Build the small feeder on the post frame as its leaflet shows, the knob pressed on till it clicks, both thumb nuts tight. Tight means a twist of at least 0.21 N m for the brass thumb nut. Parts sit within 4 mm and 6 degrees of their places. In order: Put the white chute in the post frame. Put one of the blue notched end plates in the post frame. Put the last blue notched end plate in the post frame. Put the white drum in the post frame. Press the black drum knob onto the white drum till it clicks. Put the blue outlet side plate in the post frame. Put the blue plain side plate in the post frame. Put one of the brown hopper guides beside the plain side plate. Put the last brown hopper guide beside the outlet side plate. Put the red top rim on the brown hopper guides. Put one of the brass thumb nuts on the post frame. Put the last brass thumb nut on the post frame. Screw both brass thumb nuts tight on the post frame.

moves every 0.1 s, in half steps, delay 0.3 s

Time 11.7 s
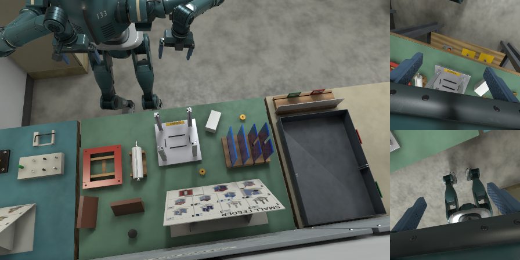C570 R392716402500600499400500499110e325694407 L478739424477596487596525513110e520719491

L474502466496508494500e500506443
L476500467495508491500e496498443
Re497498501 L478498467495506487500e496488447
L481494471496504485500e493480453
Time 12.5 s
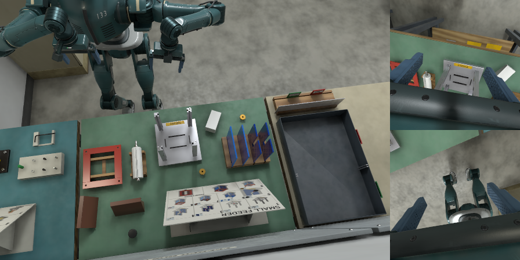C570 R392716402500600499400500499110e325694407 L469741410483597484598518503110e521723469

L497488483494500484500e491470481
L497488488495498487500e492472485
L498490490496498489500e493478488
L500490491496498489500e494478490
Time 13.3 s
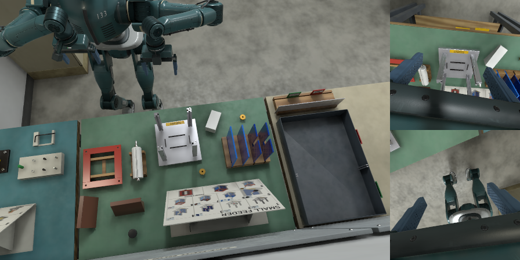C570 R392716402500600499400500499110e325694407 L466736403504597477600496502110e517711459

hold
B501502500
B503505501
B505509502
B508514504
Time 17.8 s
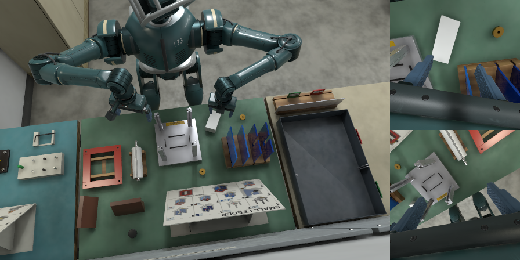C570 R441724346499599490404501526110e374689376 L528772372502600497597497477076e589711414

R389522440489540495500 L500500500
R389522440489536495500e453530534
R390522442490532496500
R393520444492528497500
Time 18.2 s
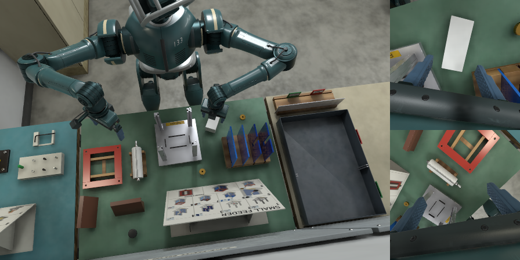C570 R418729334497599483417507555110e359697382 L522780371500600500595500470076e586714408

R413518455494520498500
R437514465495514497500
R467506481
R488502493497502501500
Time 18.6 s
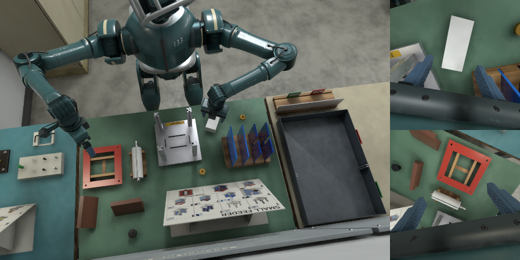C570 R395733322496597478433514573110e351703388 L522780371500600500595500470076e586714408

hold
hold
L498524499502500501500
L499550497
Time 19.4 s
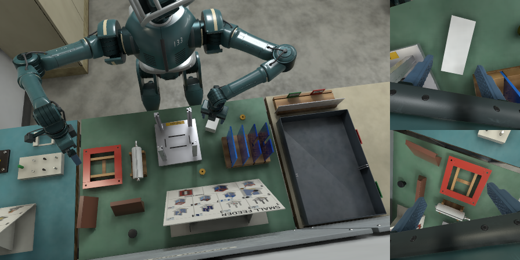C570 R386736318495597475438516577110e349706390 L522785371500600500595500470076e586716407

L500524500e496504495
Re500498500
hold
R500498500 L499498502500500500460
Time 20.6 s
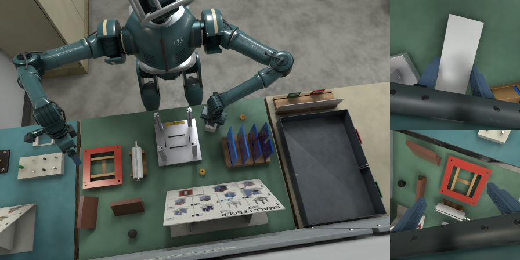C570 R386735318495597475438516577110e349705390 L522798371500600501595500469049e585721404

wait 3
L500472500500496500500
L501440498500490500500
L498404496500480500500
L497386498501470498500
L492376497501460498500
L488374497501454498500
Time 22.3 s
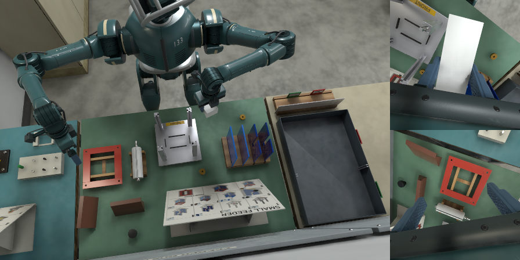C570 R386735318495597475438516577110e349706390 L513741368500600501586500552049e578695407

L427478451500422500500e420462466
L424500448500426500500e418474465
L429528451498432499500e428488464
L441552458497438501500e441500465
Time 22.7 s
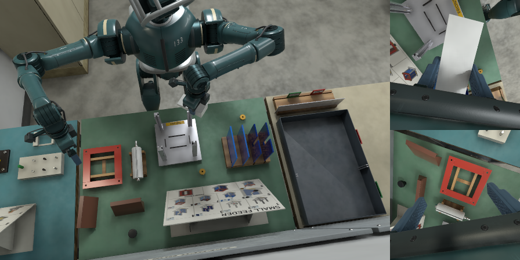C570 R386735318495597475438516577110e349705390 L501729360500600500544499590049e565683401

L463576472499448502500e466512471
L482590484499458502500
L494600494500476500500
L500606500
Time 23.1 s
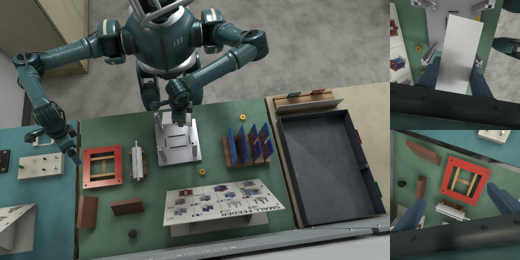C570 R386735318495597475438516577110e349705390 L487736350500600500498500600049e549680394

L501608503
L501608503e498538477
L501606503e493538477
L501604503e492542476
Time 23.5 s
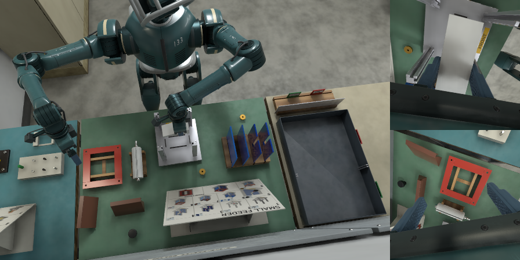C570 R386735318495597475438516577110e349705390 L486757349500600500483500599049e547686388

L499590502499500502500e491540477
L500568500
L500538500
hold
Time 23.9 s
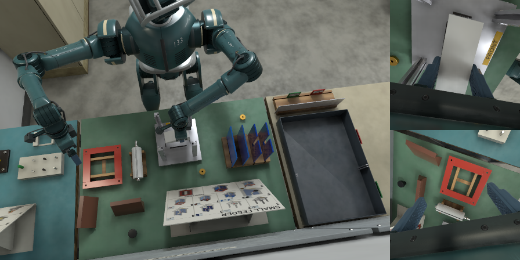C570 R386735318495597475438516577110e349706390 L486780349500600500483500599049e546695383

hold
hold
hold
L500500500
L500504500
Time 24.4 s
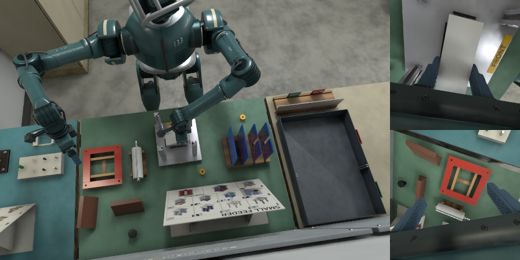C570 R386735318495597475438516577110e349706390 L486787349500600500483500599049e545699381

L500508500
L498512499
L499512497
L499510497498502499500
L501510498
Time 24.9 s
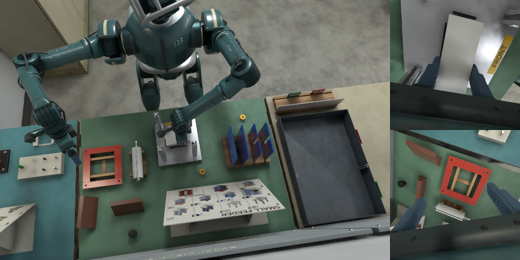C570 R386735318495597475438516577110e349706390 L486788349500600500483500599049e545700381

L500510500
L500510500
L500510500
L500512500
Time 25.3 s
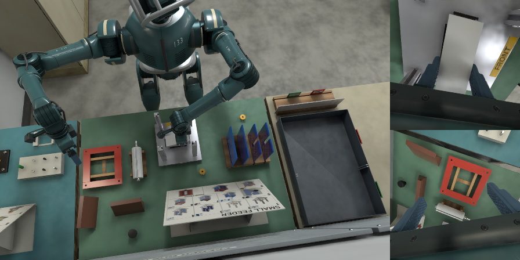C570 R386735318495597475438516577110e349706390 L485790349500600499484501599049e544701380

L499512502
L500510500
L500506500
hold
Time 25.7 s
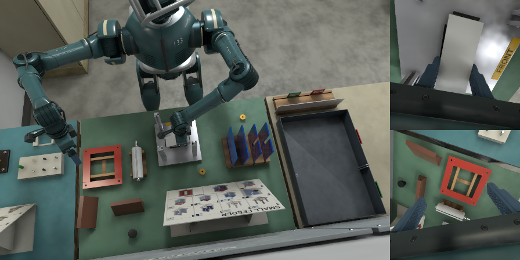C570 R386735318495597475438516577110e349706390 L485793349500600499484501599049e544702379

hold
L500500500
hold
hold
L500500500500500500500
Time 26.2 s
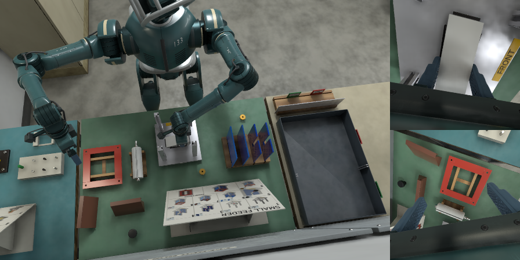C570 R386735318495597475438516577110e349706390 L485793349500600499484501599049e544703379

hold
hold
L502500501500500500515
hold
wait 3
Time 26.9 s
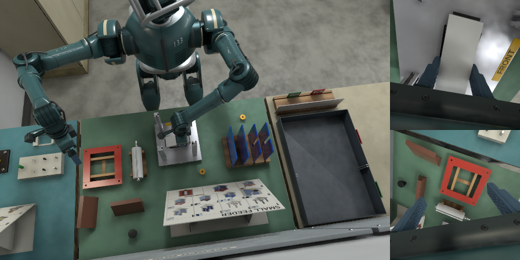C570 R386735318495597475438516577110e349706390 L485793349500600499484501599055e544703379

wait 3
L500472500
L498440499
L499406497
L500388500
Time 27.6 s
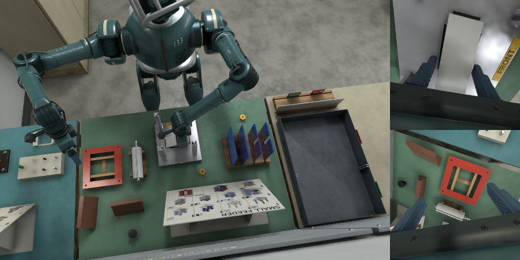C570 R386735318495597475438516577110e349706390 L485793349500600499484501599064e544703379

L500374500
L499372497e503444533
L499374497501498498500
L501376498501494498468
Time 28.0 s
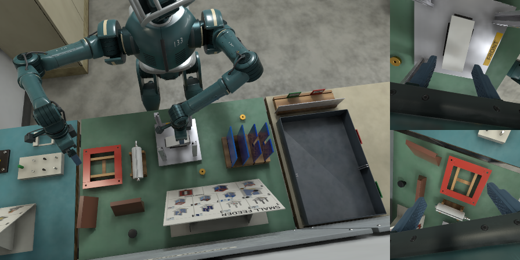C570 R386735318495597475438516577110e349706390 L485773349499600499484501599064e547695383

L512388496498484499500
L530408490498474499500
L552436485497468501500
L575458479496462500500e538484533
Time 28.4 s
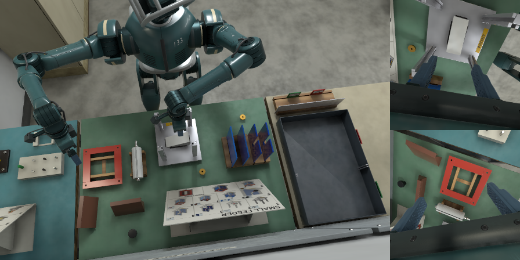C570 R386735318495597475438516577110e349706390 L485746349500600499481501598059e547684390

L601482474493450500500e554490539
L618498470493440500500e560500540
L625514470492432502500e563510539
L624524469491426504500e559514537
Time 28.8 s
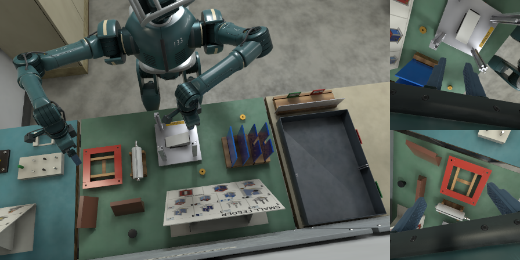C570 R386735318495597475438516577110e349706390 L498734345500600496457504590032e552679396

L620530471490424505500
L620534471491426506500e558534527
L620536471491430506500e558548520
L621538470491434506500e557554519
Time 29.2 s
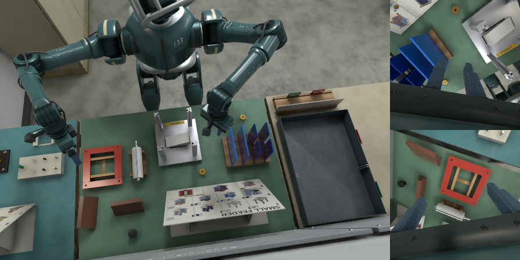C570 R386735318495597475438516577110e349706390 L524737339501599490418507557032e565681405

L618534470491444506500
L615530471492452505500e536544513
L596522475495464504500e528540508
L572516484496474502500
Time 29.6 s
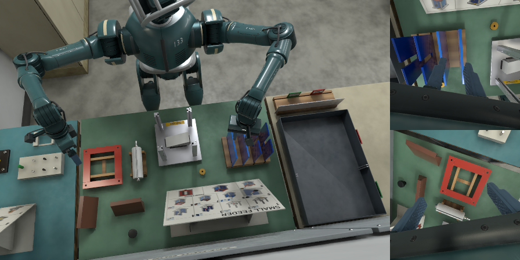C570 R386735318495597475438516577110e349706390 L549745333502599485401503511032e577689410

L539508491497486501500
hold
hold
hold
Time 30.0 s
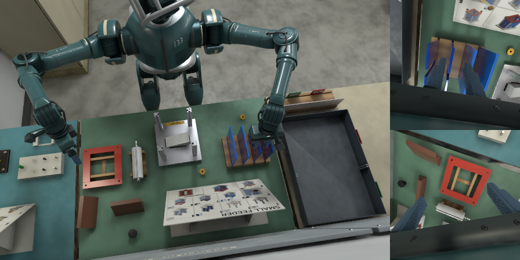C570 R386735318495597475438516577110e349706390 L567749329503598482401500487032e583697412

hold
hold
L497522505499500502500
L496546510
L499566509
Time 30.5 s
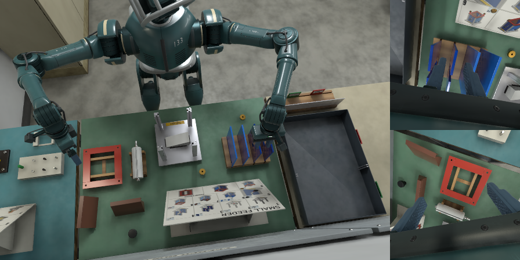C570 R386735318495597475438516577110e349706390 L568749329503598482401501486032e583698412

L500568504
L499558502
L499544502
L502522501
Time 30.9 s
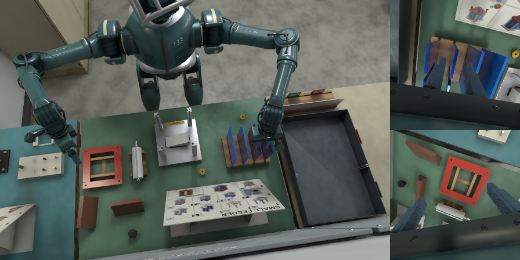C570 R386735318495597475438516577110e349706390 L567757330503598481401500486032e585701413

L502508501
hold
L500500500500500500468
hold
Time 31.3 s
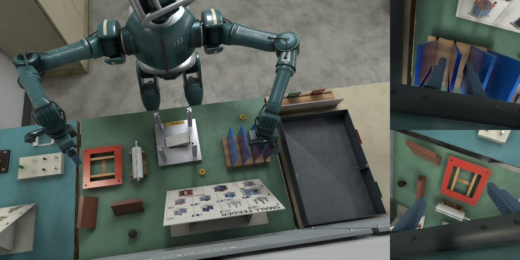C570 R386735318495597475438516577110e349706390 L567767331503598481401500486032e586704412

hold
hold
hold
hold
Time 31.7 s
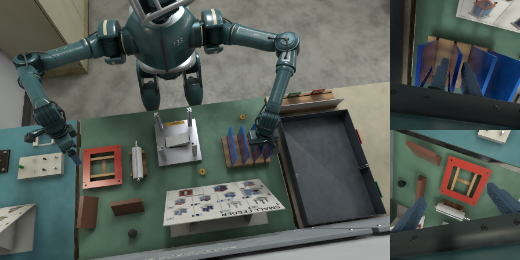C570 R386735318495597475438516577110e349706390 L567767331503598481401500486020e586704412

hold
hold
L500468500
L500434500500502500500
L498398499500508500500
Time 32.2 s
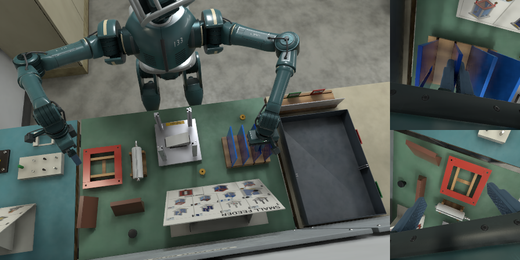C570 R386735318495597475438516577110e349706390 L568767331503598481401500486006e586704412

L497378501501516498500
L494366501501520498500
L492366502504524498500
L479370503504528498500
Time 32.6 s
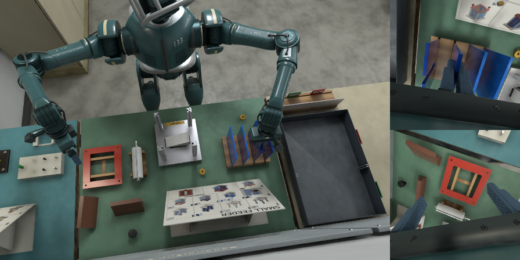C570 R386735318495597475438516577110e349706390 L567755331502598481401500488006e586701413

L462376504503530499500
L439390504503534499500e449450480
L417410504503538499500
L393434501503542499500
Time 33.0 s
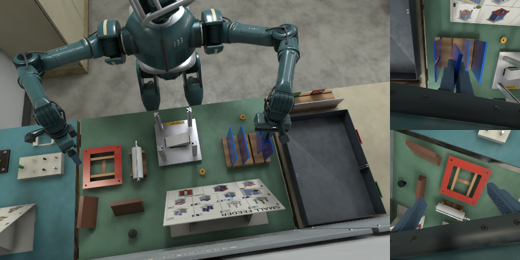C570 R386735318495597475438516577110e349706390 L565727331500599483400501505006e580692412

L378454499503548499500
L370472496503554499500
L366482496502558501500
L364490495501560503500e433488460
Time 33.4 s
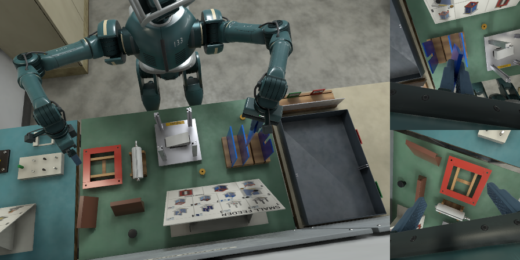C570 R386735318495597475438516577110e349706390 L549708332496599485405501532006e569683407

L365498493501562503500e426492460
L363504492501560503500
L365508493500558504500
L366514491498552503500
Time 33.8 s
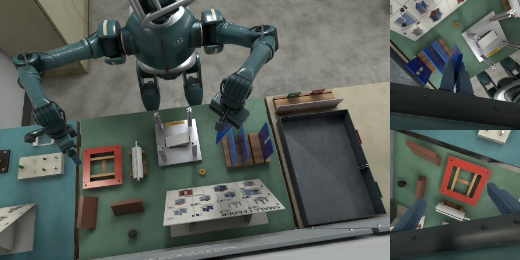C570 R386735318495597475438516577110e349706390 L521703331491599489426500567006e556680398

L370520492497548505500
L389530492498540503500
L414540493498532503500
L453546496498518503500
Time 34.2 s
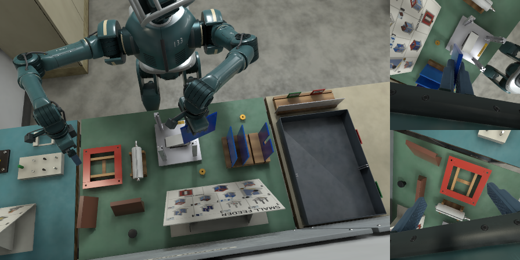C570 R386735318495597475438516577110e349706390 L493705329485599494460499591006e539681390

L481546500499510502500
L500528500
hold
hold
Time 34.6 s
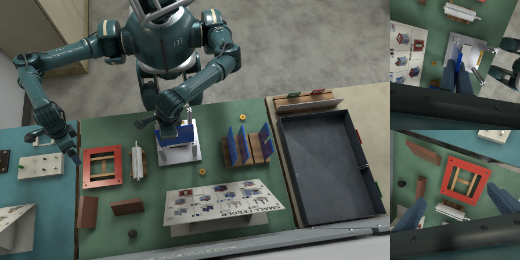C570 R386735318495597475438516577110e349706390 L474713328482598497482500598006e528686384

hold
hold
L500502504
L500504507
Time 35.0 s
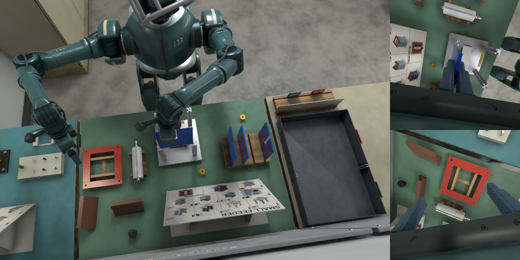C570 R386735318495597475438516577110e349706390 L474717328481598497484500599006e530687384

L502506508
L502508504
L501512503
L500512500
L500512500
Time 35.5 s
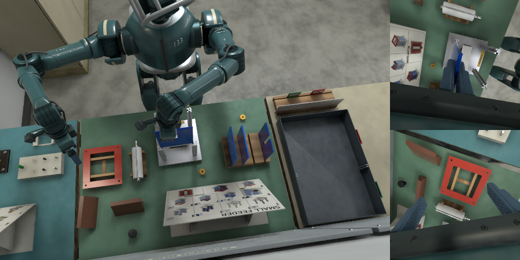C570 R386735318495597475438516577110e349706390 L474717329481598497483500599006e532687384

L500512500
L502512501
L502510501e505496503
L500510500
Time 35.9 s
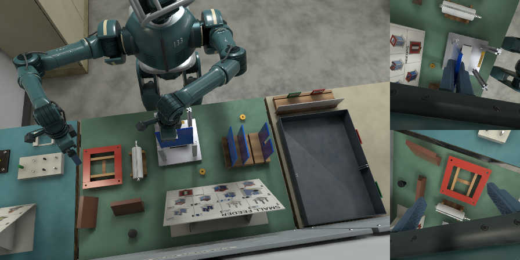C570 R386735318495597475438516577110e349706390 L474720329481598497483500599006e533688384

L499506502
hold
L500502500
hold
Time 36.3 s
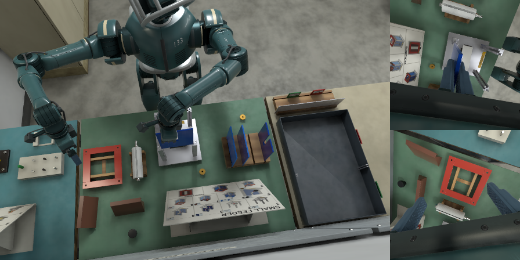C570 R386735318495597475438516577110e349706390 L474722329481598496483501599006e534688384

hold
L499524502
L499550502
L501570503
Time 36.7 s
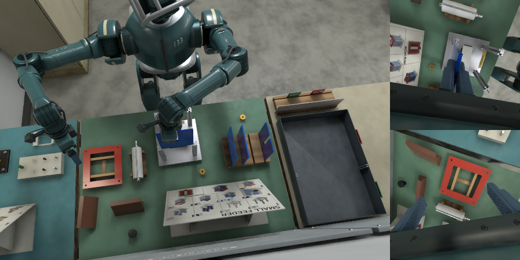C570 R386735318495597475438516577110e349706390 L474723329481598496483500599006e534688384

L501572503
L501576503
L501576503
L501578503
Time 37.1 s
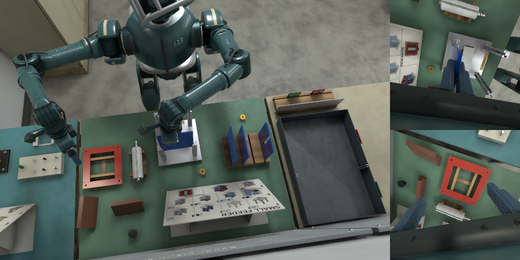C570 R386735318495597475438516577110e349706390 L474732329482598496483501599006e537691383

L500580504
L500576504
L498570506e507526493
L498552506e503518495
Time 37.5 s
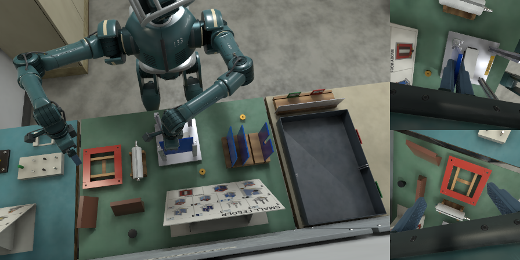C570 R386735317495597475438516577110e349706390 L474748329482598496483501599006e541698380

L498534506e502512497
L498518506e501506498
hold
hold
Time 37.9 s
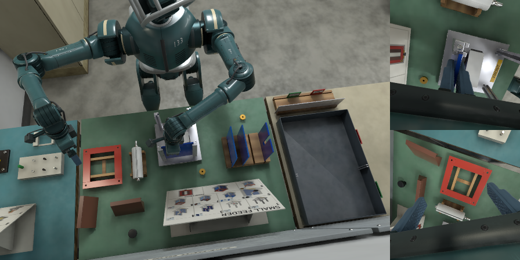C570 R386735317495597475438516577110e349706390 L474762328482598496483501599006e542703378

L500498500
hold
hold
hold
